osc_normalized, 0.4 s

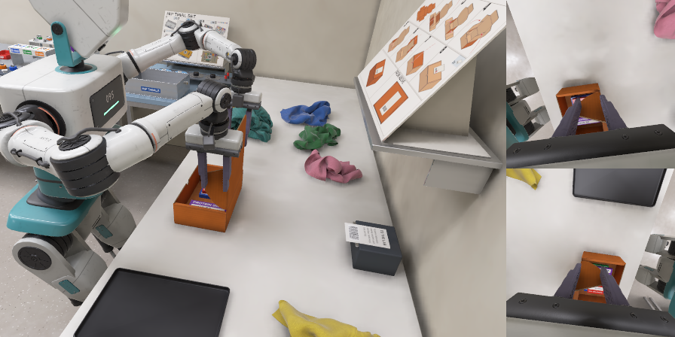R 465 -142 175, 1 14 -99, -99 12 1, 47. L 496 115 175, -2 -13 -99, 99 -12 -1, 46. Base. Camera 568 -882 695, -1 85 -53, 100 6 8

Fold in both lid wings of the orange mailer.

[0.065, 0.087, -0.002, 0.078, -0.003, 0.003, -0.12, 0.042, -0.097, -0.007, -0.076, 0.018, -0.003, -0.19, 0.000, 0.000, 0.000]
